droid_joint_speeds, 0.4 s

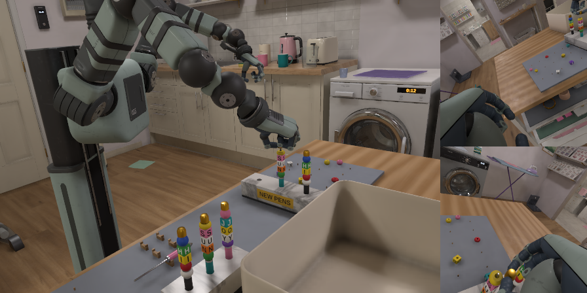R joints 143 8 -29 101 -46 -5 3, 558 -268 151, 3 42 -91, 100 0 4, 4, tips 15 25 90, 16 46 92, 5 37 55, -8 35 49. L joints 168 32 -12 107 -15 -38 -32, 472 273 218, -15 -31 -94, -91 42 0, 13, tips 14 -21 90, 14 -58 92, 5 -36 62, -8 -34 55. Torso joints 643. Base. Camera 530 -993 410, -14 94 -32, 99 13 -8

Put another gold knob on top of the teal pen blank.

[-0.03, -0.04, 0.05, 0.03, 0.03, 0.05, 0.03, 0.99, 0.000, 0.000, 0.000, 0.000, 0.000, 0.000, 0.000, 0.000, 0.002, 0.000, 0.000, 0.000, 0.00, 0.00, 0.00, 0.00, 0.00, 0.00, 0.00, 0.83, 0.000, 0.000, 0.000, 0.000, 0.000, 0.000, 0.000, 0.000, 0.000, 0.000, 0.000, 0.000, 0.000, 0.000, 0.000, 0.000]
